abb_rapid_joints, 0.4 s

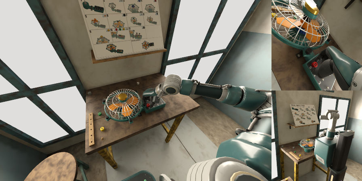R joints 93 83 -99 128 76 -52 19, 395 -233 54, -1 -1 -100, 87 49 -1, 14, tips 15 26 124, 16 65 126, 7 45 63, -10 42 56, -22 41 51. Torso joints 563. Base. Head -21 43. Camera 69 -34 499, 71 -26 -66, -36 -93 -2
MoveAbsJ [92.6,83.5,-99.4,127.6,76.4,-51.6,19.4], vmax, fine, tool0;
g_MoveTo 13.9;
Set_thumb [14.9,25.9,124.3];
Set_index [15.5,64.7,125.6];
Set_middle [6.9,44.9,63.2];
Set_ring [-10.4,41.6,56.5];
Set_little [-22.0,41.4,51.3];
Set_torso [562.6];
Set_base [0.0,0.0,0.0];
Set_head [-20.8,43.5];

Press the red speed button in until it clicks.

MoveAbsJ [93.0,83.6,-98.7,127.6,77.3,-52.3,19.0], vmax, fine, tool0;
g_MoveTo 14.2;
Set_thumb [15.0,26.3,124.3];
Set_index [15.5,66.7,125.6];
Set_middle [6.7,44.1,70.3];
Set_ring [-10.4,40.7,63.0];
Set_little [-21.2,39.7,57.5];
